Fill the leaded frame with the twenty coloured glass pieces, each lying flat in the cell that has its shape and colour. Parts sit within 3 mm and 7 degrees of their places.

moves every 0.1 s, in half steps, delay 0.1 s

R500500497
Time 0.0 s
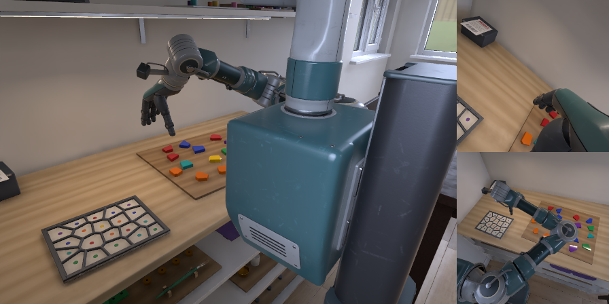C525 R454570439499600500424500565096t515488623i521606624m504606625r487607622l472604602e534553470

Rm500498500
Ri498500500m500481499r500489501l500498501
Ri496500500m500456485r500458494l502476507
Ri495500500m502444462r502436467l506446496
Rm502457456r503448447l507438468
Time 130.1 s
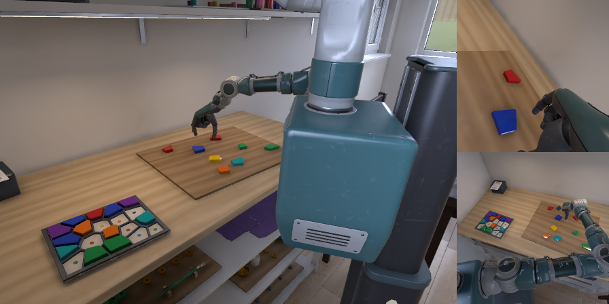C525 R479607525499600500407499536042t515507624i515586625m506543574r490540566l479539560e577547484

R539512585501518498500
R533516572502516501500
R524516549502512501500
R517516530502508501500
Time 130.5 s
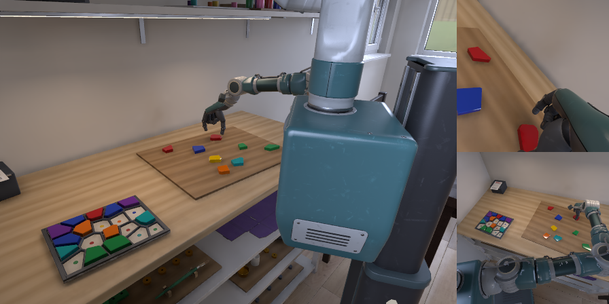C525 R487610543499600500412499548042t515507624i515586625m506543574r490540566l479539560e576548485

R508510512
hold
hold
hold
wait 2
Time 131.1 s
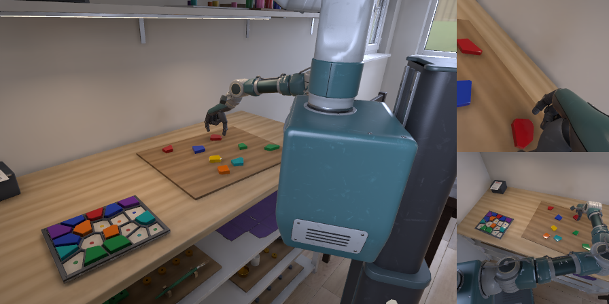C525 R488612546499600500413499550042t515507624i515586625m506543574r490540566l479539560e575549485

R501496496
hold
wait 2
R500510503
R501520508499500502500t500503500i500496500
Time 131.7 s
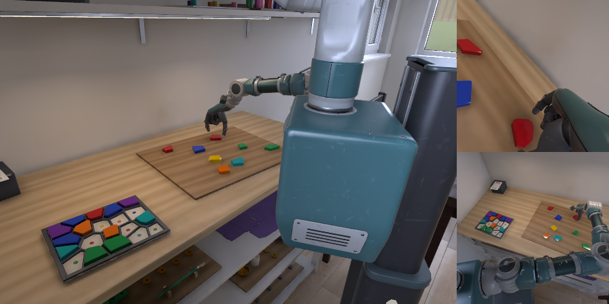C525 R488612545499600500413499550042t515507624i515586625m506543574r490540566l479539560e575549485

R502526507t500505500i500494500
R503524503
R503516497t500504500i500495500
R501506496t500503500i500495500
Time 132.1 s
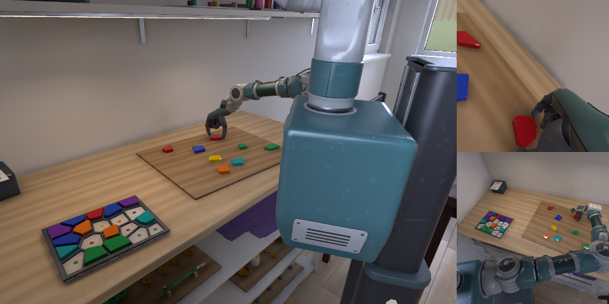C525 R488618547498600500413498550035t515511624i515580625m506543574r490540566l479539560e573550486

Rt500503500i500495500
Rt500504500i500499500
Rt500502500i500498500
Rt501506500i501494500m500500499r500500498l500501498
R501494496t501509499i501489499m500500497r500500497l501500497
R501476496
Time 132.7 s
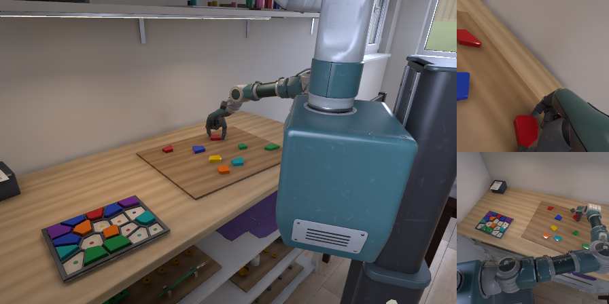C525 R488618547498600500413498550031t515514624i515577626m506543573r490540565l479539559e573550486

R498454493502498501500t501511498i501489498m500500497r500500497l501500497
R489446467502486501500t500511499m500500497r500500497
R477452437500476500500m500500497l500500497
R467468412500468500500m500500497r500500497l500500498
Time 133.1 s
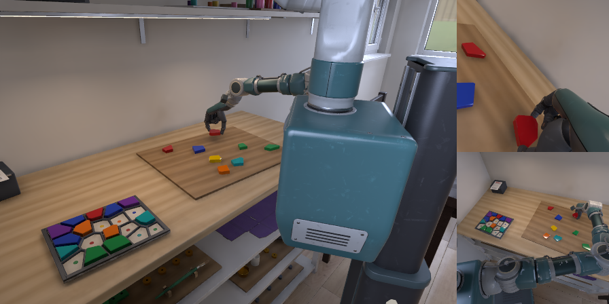C525 R486610543498600500410498544030t515514624i515576625m506543569r490540561l479539555e575549485

R461482400500466500500
R459494393498464499500t501512499m500500497r500501497l500501498
R458496392497464500500
R458498392499464502500m500500497l500501498
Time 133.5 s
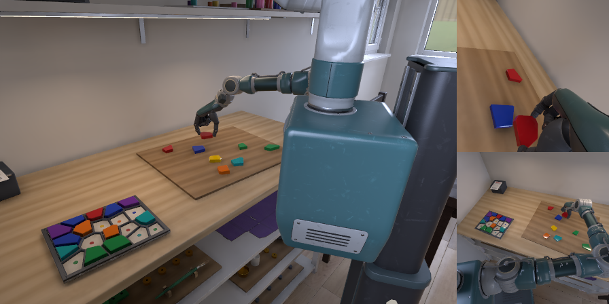C525 R478607522498600500402498520030t515514624i515576625m506543566r490541558l479540553e577547485

R459498393500464500500t501511499m500501498r499501498l500501499
R459498393500464500500
R459498393499464502500
R459498393499464502500m500501499r500502499l500501499
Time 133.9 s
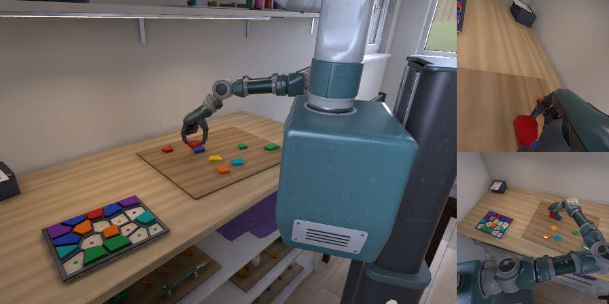C525 R469606500498600500400498494031t515514624i515576625m506544564r490542557l478541551e574548485

R459498393498464499500
R458498392500464500500
R458500392500464500500
R459500393500464500500e440518510
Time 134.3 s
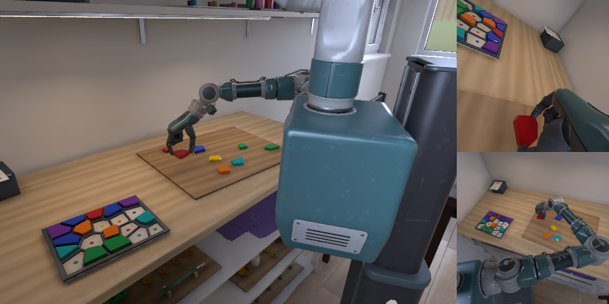C525 R460606477498600500405498467031t515514624i515576625m506545563r490543556l478542551e566552487

R459498393500464500500e435516506
R459496393500466500500e429512504
R459500393500466500500
R459498393500464500500
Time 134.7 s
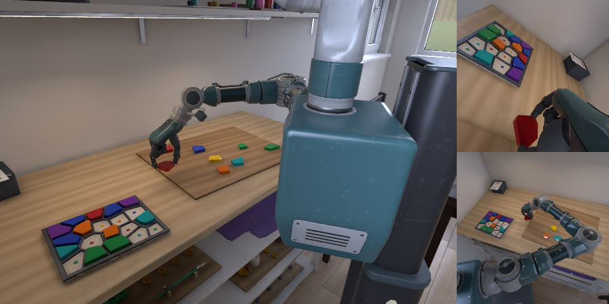C525 R451607455499600500417499444031t515514624i515576625m506545563r490543556l478542551e552555489

R459498393500464500500
R459498393500464500500
R459498393500464500500
R459498393499466502500
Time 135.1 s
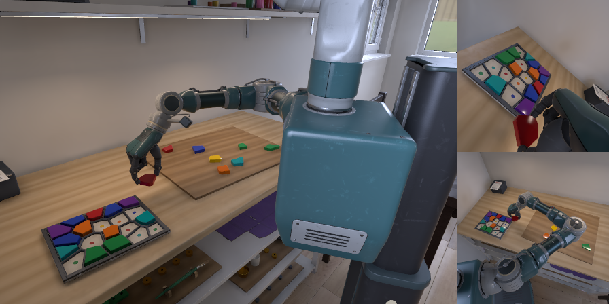C525 R442607432499600500435499424031t515514624i515576625m506545563r490543556l478542551e533559486

R459498393499466502500e403510463
R459500393500464500500
R459500393500464500500
R460504391500464500500
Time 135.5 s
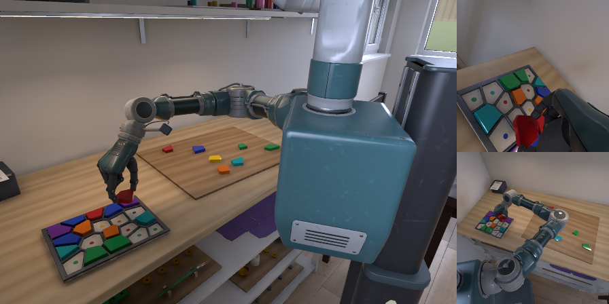C525 R433607410499600499457499410031t515514624i515576625m506545563r490543556l478542551e512562479

R462510395500466500500
R466516406502470501500e423510433
R472520424502474501500
R481520448500480500500
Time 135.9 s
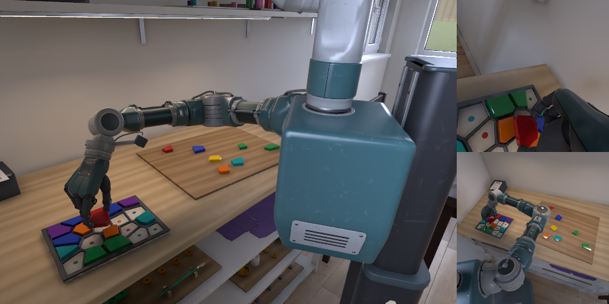C525 R425609389500600500480500402031t515514624i515576625m506545563r490543556l478542551e493565465

R491520467500486500500
R496510483
hold
hold
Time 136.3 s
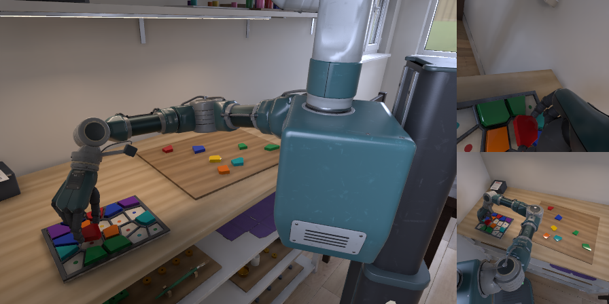C525 R423613383500600500488500401031t515514624i515576625m506545563r490543556l478542551e487568457

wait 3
R503500500
hold
R501500498
hold
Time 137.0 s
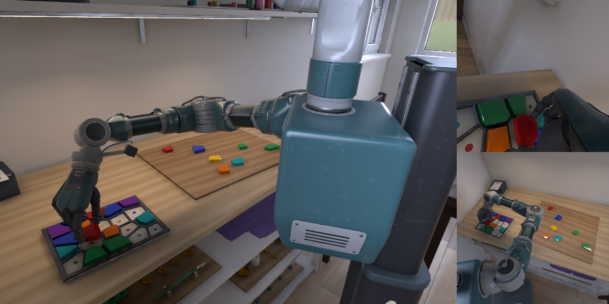C525 R423613384500600500488500401031t515514624i515576625m506545563r490543556l478542551e487568458

hold
R501508496
R501516496
R503520497
R503518497t500508499i500492499
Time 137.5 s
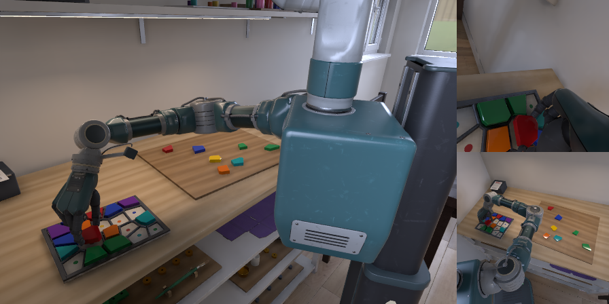C525 R423615383500600500488500401031t515514624i515576625m506545563r490543556l478542551e487569457

R501512498t500503500i500497500
R501506498t500499500i500501500
Rt500499500
Rt500498500i500502500
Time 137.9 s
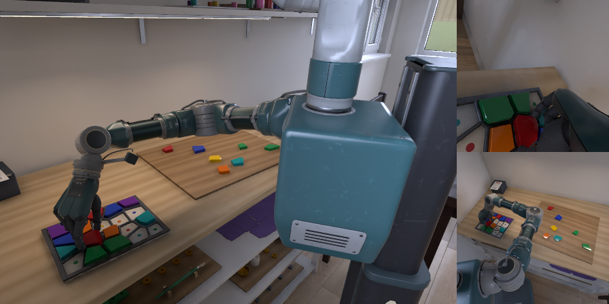C525 R423618383500600500488500401033t515513625i515577625m506545563r490543556l478542551e488570457

Rt500498500i500502500
Rt500496500i500505500m500499502r500499501l500499501
Rt500498500m500499505r500499502
Rm500498507r500498506l500499504
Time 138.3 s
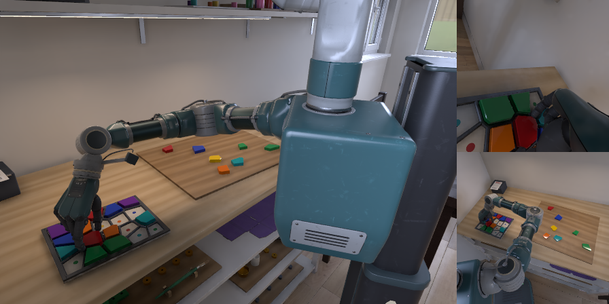C525 R423618383500600500488500401036t515511625i515580625m506545563r490543556l478542551e488570457

R500494497m500499507r500499504l501497505
R500476497i500501500m500500506r500497504l501499506
R504458501t500503500i500497500m500501505r500499506l501499505
R519452524500506500500t500505500i500495500e518474528
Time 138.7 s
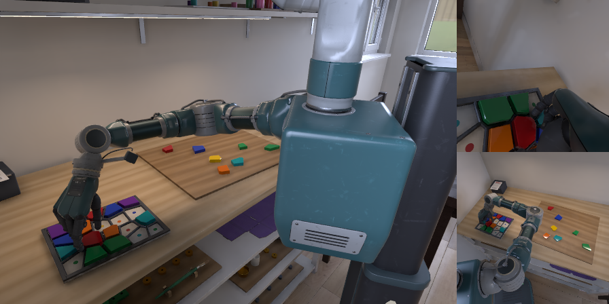C525 R423616383500600500488500401038t515509625i515583625m506543571r490541561l478539556e487569457

R537456549500514500500e542472553
R550470571500518500500t500504500i500495500l500500501
R559484583500520500500t500504500
R560494587500522500500
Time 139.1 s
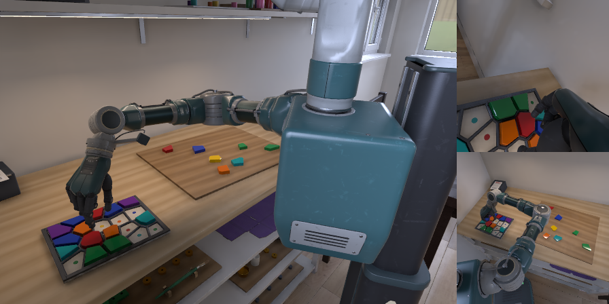C525 R429607393499600500480500402032t515514625i515578625m506544574r490540566l479539559e496564467

R560498587500520500500t501500500
R562500585501520498500t500505499i500494499m500500499r500500499l500500499e599488554
R562498585501520498500t500502500i500499500m500499500r500500499l501500500e601480548
R560498587500520500500t500504500i500497500
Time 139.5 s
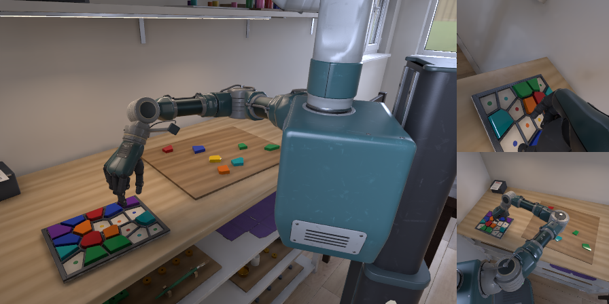C525 R442606412499600500465500406027t515517624i515575625m506544574r490540566l478539560e516563480

R562500588500520500500t500499500i500502500
R562500588500520497500t500499500
R560498587500520497500i500502500m500501500
R560500587500520500500
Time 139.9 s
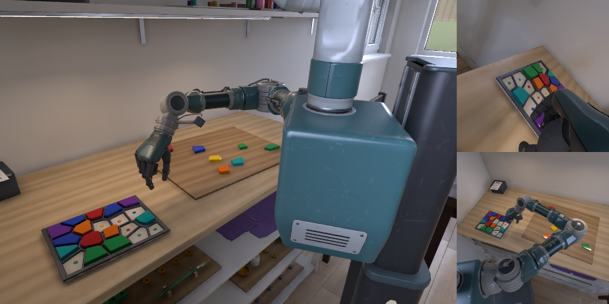C525 R455606431499600500451499413024t515519624i515574625m506543574r490540566l479539559e539559487

R563500587500522500500
R563498587500522500500
R560498587501520498500
R560498587501520498500
